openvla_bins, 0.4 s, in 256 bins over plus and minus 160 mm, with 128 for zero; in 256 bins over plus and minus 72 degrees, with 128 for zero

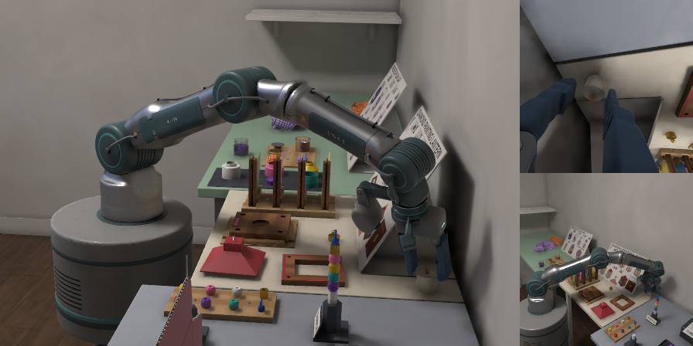R 301 182 1403, 18 79 58, -85 -17 50, 48. Base. Camera 637, 1 -95 -30

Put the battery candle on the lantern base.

132 140 136 128 128 128 138 128 128 128
